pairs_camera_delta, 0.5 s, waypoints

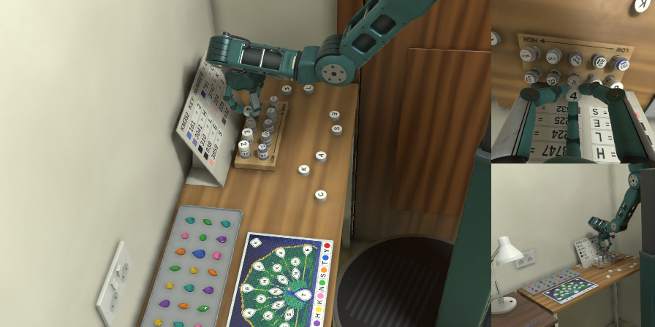R 8 -142 1699, 9 67 74, -57 64 -51, 22, tips 0 -18 152, 17 10 152, -18 10 151. Base. Camera 1258, -9 -67 -74

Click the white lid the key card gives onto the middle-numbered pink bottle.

position x=+3 y=+7 z=+6 grip=-15 thumb thumb_x=+0 thumb_y=+10 thumb_z=-4 index index_x=-13 index_y=-7 index_z=-6 middle middle_x=+12 middle_y=-6 middle_z=-6 | base forward=+0 left=+0 turn_left=+0.0
